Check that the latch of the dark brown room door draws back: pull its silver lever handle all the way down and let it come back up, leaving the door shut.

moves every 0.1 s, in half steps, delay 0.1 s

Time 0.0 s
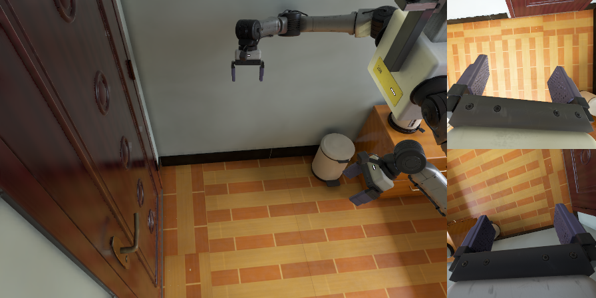C554 R521715490503586449400505502094e570706570 L592711370437577491509520598094e684714338

hold
B503500501
B512500503
B524500506
B536499509
B546498512
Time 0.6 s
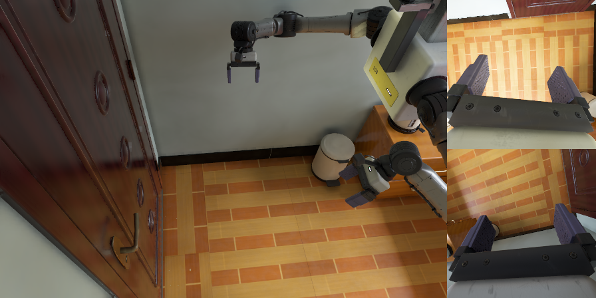C554 R513716486504586449400505501094e560706568 L585711367437577490508520598094e677714338

B554498514
B560498516
B564497517
B566496517
B565495517
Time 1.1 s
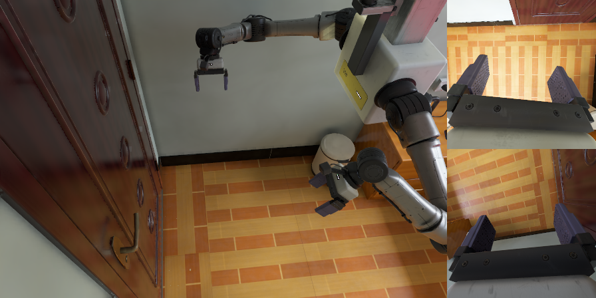C554 R480715474507586450400505495094e522706558 L560711359437577486502520598094e654714335

B561494516
B556494515
B549495513
B540495511
B529496508
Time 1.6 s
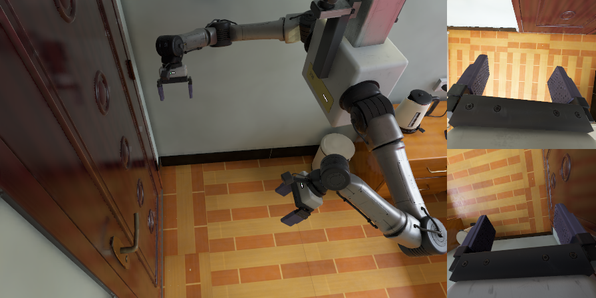C554 R451715462510586450401505490094e490706548 L537710352438577482497520598094e633714333

B518497505
hold
hold
hold
hold
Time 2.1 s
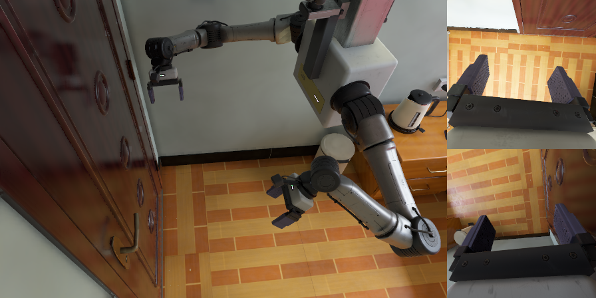C554 R448716461510586450401505489094e485706547 L534711351439577482496520598094e630714333

hold
hold
hold
hold
hold
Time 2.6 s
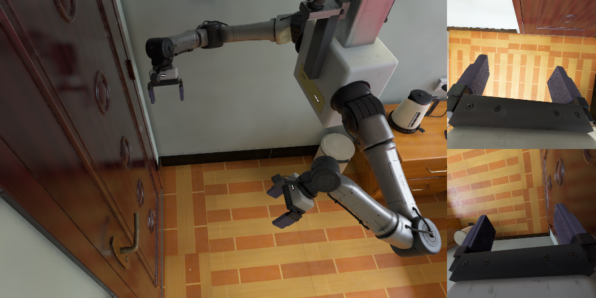C554 R448715461510586450401505489094e485706547 L534711351438577482496520598094e629714333

L496502498504498502500
L490506493510494503500
L483508490515492504500e490514503
L473512487521488505500e484518502
L467518485526484506500e480522502
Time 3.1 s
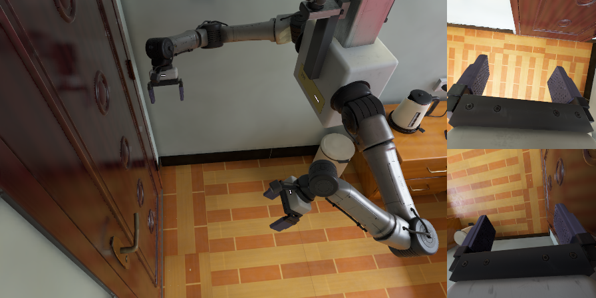C554 R448715461510586450401505489094e485706547 L530712349437577486490509599094e627717334

L460522482532482507500e476526505
L452524481536480509500e472530505
L444528481540478508500e465532506
L437532484545476507500e457532506
L428536485546474506500
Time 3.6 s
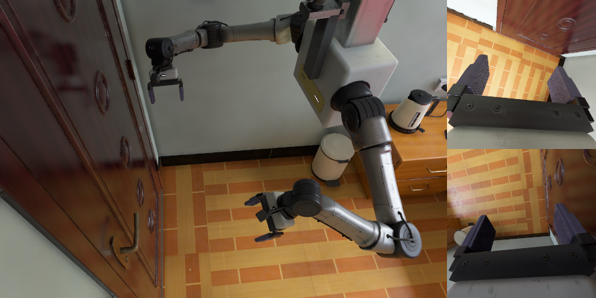C554 R448715461510586450401505489094e485706547 L517720344434575501471473592094e619724335

L420538488546474506500e444530508
L415540495548474505500e438528510
L410540501548474502500e433522509
L405538505547474500500e427516508
L401536510544474500500e424510511
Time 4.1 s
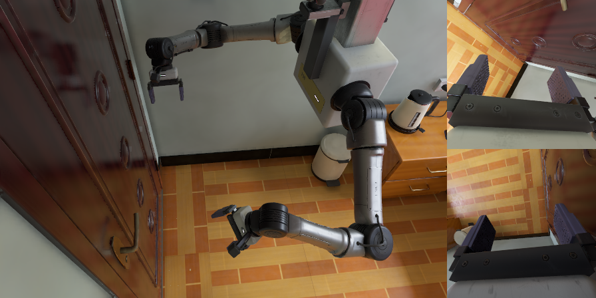C554 R448716461510586450401505489094e485706547 L493730343430569517453437562094e601730337

L400532515543474498500e422504512
L402528519539476496500e421496510
L405524519534478495500e421490510
L408518519531478495500e425482512
L412514519526478496500e429476511
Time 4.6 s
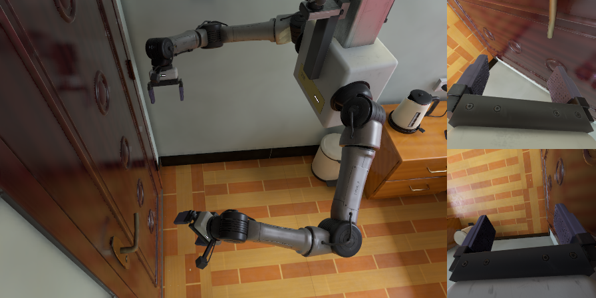C554 R448715461510586450401505489094e485706547 L467738348428565525440424525094e579729340

L421510517522480496500e434474511
L431504513519480496500e441474510
L440498509515482497500e447472511
L446496504510484497500e454472511
L455494503508486497500e460474509
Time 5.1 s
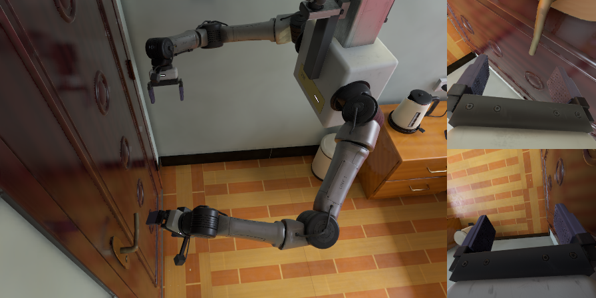C554 R448715461510586450401505489094e485706547 L449738351426563522436424502094e564721343

L464494501506488498500e469478508
L473494500504490499500e476482505
L483496500504494499500e485486503
L491498501
hold
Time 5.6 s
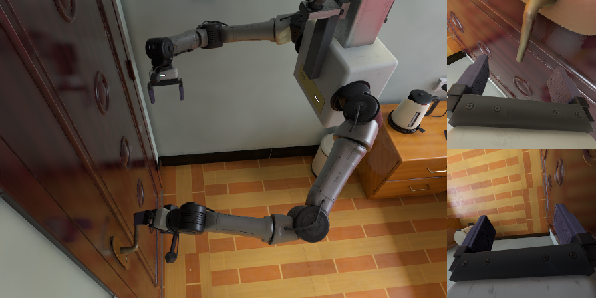C554 R448715461510586450401505489094e485706547 L442737351425563520435425494094e558717345

hold
hold
L490508503500498500460
L476518508500498500460
L465528513500500500460
L461534514
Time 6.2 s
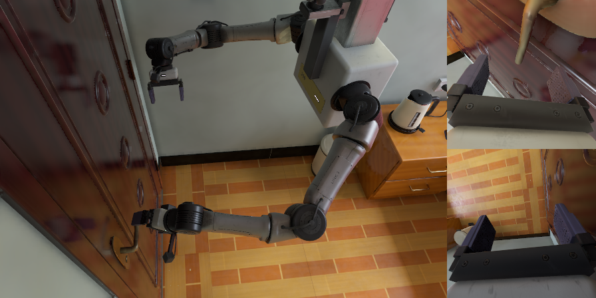C554 R448715461510586450401505489094e485706547 L439740352425563520435425493090e553718348

L458536513500500500460
L458536513500500500466
L463532510
L469526508
L477518506
